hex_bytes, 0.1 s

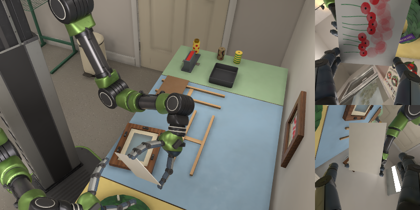R -124 771 451, 61 11 78, -56 -64 53, 126, tips 0 -79 143, 12 78 144, -12 78 144. L -32 744 479, -66 26 -70, 61 74 -30, 122, tips 0 70 146, 12 -69 147, -12 -69 147. Base. Camera 1722, 0 69 72, 100 0 0

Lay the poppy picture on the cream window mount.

8008008008008008000008008008008008008008008008007DB7B886E8607A8875258800800800800800800800800800800800800
